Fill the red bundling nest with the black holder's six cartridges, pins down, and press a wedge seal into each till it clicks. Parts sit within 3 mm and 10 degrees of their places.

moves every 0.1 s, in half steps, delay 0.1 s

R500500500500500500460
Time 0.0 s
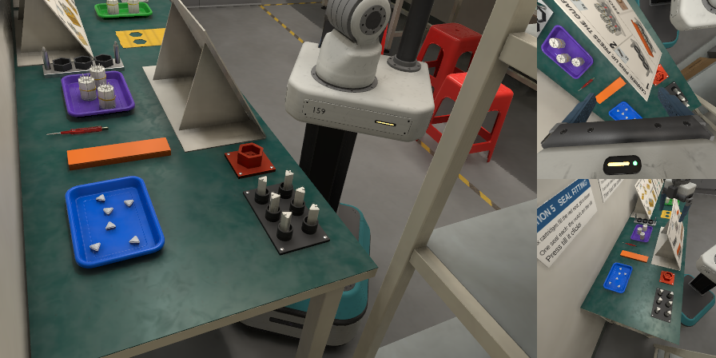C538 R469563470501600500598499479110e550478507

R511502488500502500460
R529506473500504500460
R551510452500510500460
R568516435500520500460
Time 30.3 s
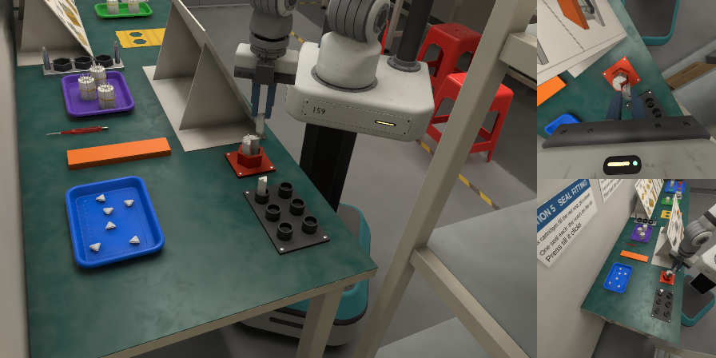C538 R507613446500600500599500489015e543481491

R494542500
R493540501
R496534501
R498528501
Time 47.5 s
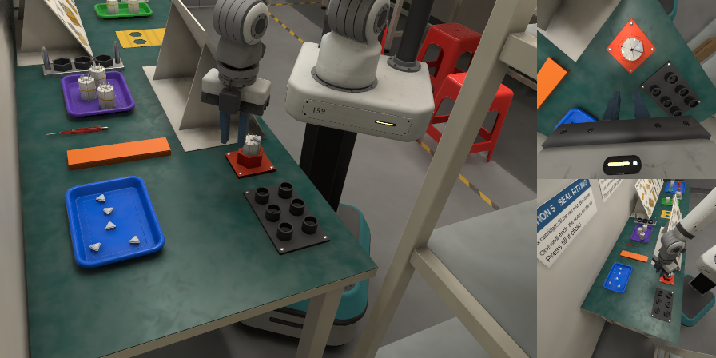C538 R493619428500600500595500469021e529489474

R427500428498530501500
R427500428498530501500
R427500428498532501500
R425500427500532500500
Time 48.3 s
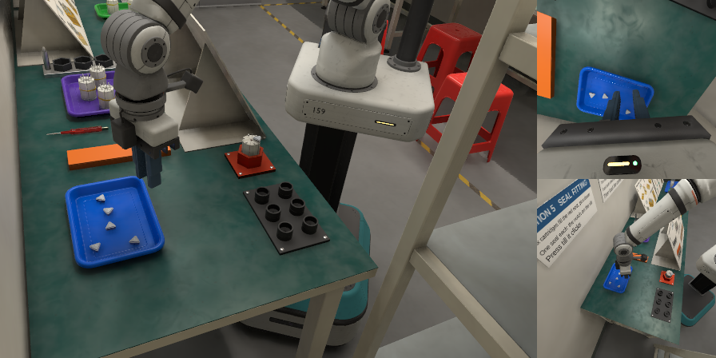C538 R460619396500600500570500429021e510509455

R431520433498528501500
R444546445498522501500
R462568461498516501500
R480564480498508501500
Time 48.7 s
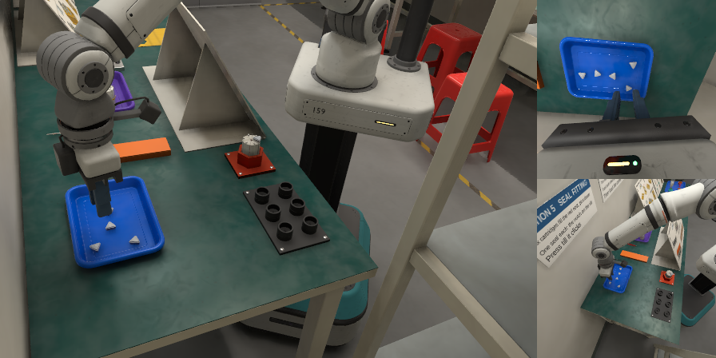C538 R446624382500600500554500416021e501527446

R495546494
R500522500498500501500
R501508502
hold
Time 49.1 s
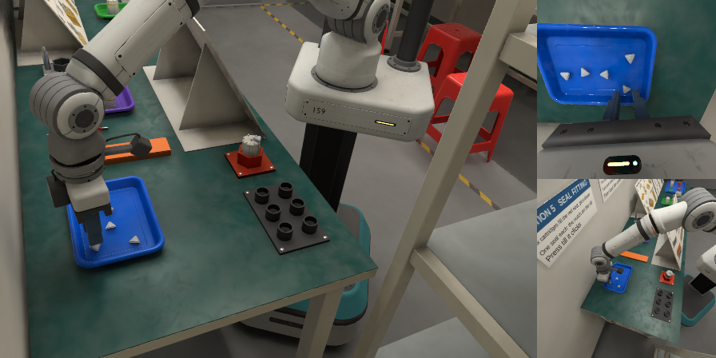C538 R443634379500600500550500414021e498535442

R500498500500500500500
hold
hold
R501514502
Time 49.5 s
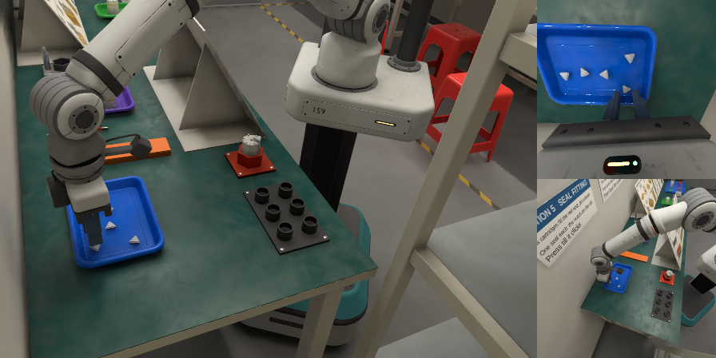C538 R443635379500600500550500414021e498535442

R503528500
R502532499
R502524499
R500512500
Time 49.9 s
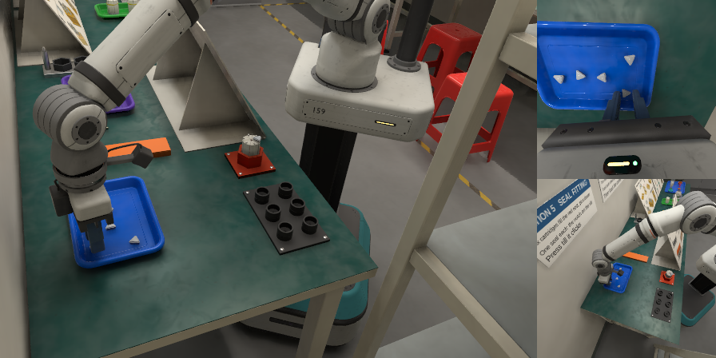C538 R444638379500600500550500414021e497537441

hold
hold
R500500500500502500491
hold
hold
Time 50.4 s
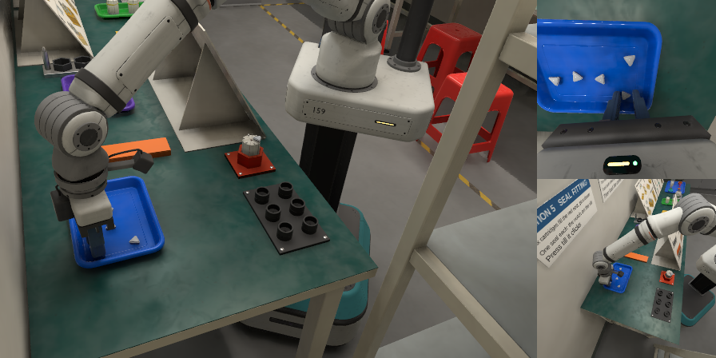C538 R444641379500600500550500413021e497538441

hold
R501494502500500500497
R501474502
R501450502
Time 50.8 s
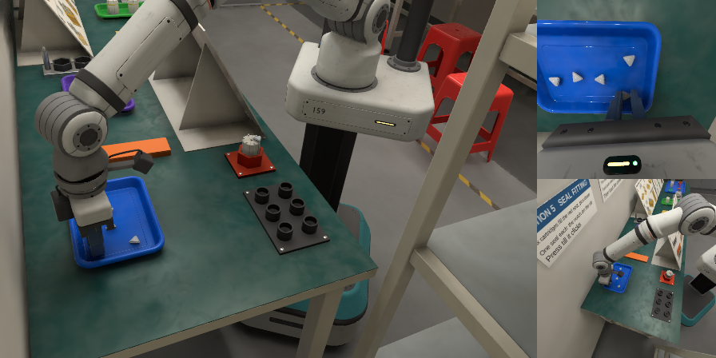C538 R444641379500600500550500413014e497538441

R509426511500508500500
R519412523500518500500
R533422540500528500500
R546446555500534500500
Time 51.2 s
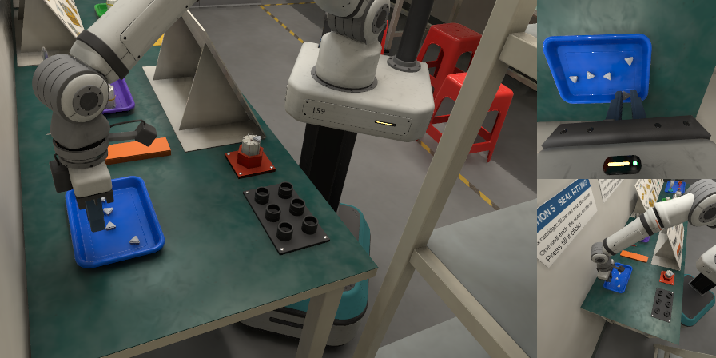C538 R446626381500600500544500410014e501527445

R554474564500536500500
R558490569502536499500
R559498570502536499500
R559500570500536500500
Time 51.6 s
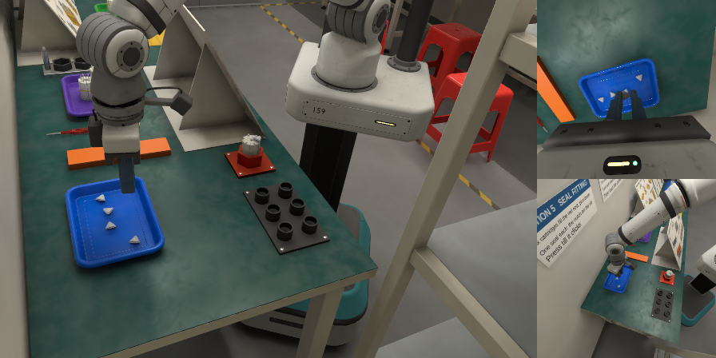C538 R457619395500600500519500402014e509511454

R561500569500536500500
R561500569500538497500
R558500569500538497500
R558498569500536500500
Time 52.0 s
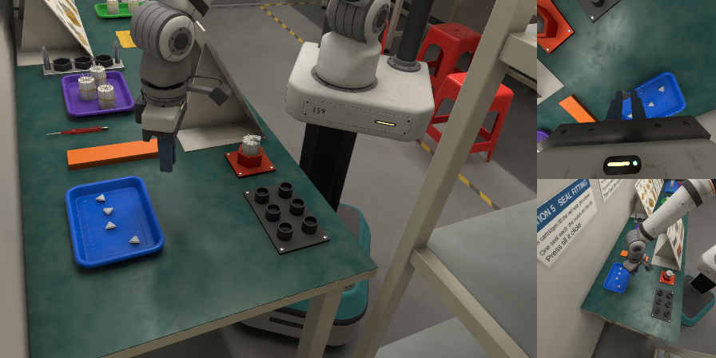C538 R470619410500600500491500400014e516499463

R559498570500536500500
R561500569502536499500
R559500570502536499500
R559500570500536500500
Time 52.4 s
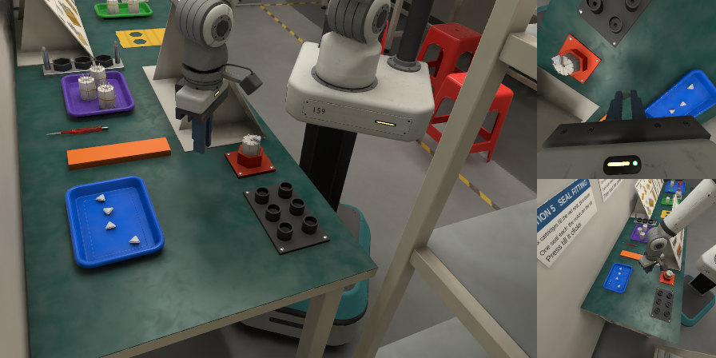C538 R483619425500600500463500407014e524491472

R562500573500532500500
R562500571502524499500
R550500557502514499500
R533500540500506500500
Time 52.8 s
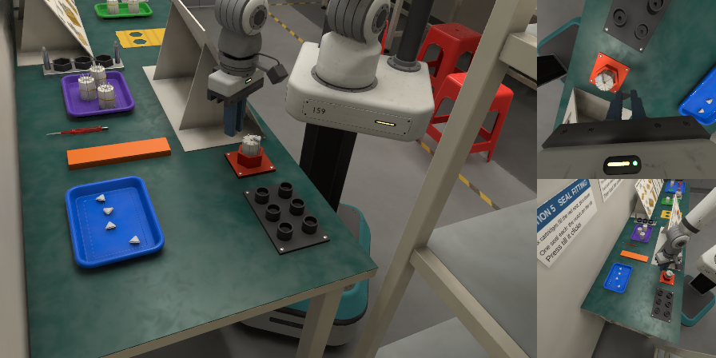C538 R496619441500600500443500418014e533485482

R514500520
R505498506
hold
R500500500
